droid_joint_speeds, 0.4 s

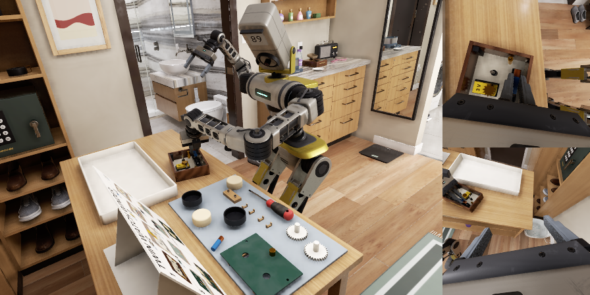R joints 92 116 -34 129 -64 87 -9, 266 -392 1155, 73 7 -68, 38 -86 33, 110. L joints 78 20 -79 93 -87 71 -28, 427 -60 880, -7 -50 -87, -99 13 0, 13. Torso joints 328. Base. Camera 751 995 1408, -36 -83 -43, -90 43 -8

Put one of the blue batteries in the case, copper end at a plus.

[0.00, 0.00, 0.00, 0.00, 0.00, 0.00, 0.00, 0.00, -0.07, 0.00, -0.04, -0.02, -0.05, -0.06, -0.04, 1.00, 0.000, 0.000, 0.000, 0.000]
